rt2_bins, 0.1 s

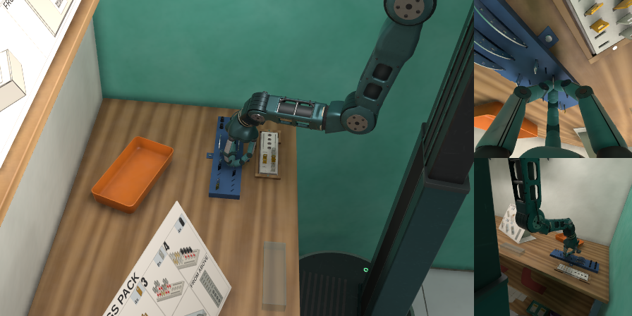R 439 -48 44, 14 22 -97, -47 87 13, 1, tips 0 -8 154, 8 5 153, -8 4 153. Base. Camera 266 1198 1292, 9 -71 -70, -98 -19 6

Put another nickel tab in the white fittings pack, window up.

0 128 128 129 128 128 128 255 128 130 127 125 126 126 130 127 127 128 128 128
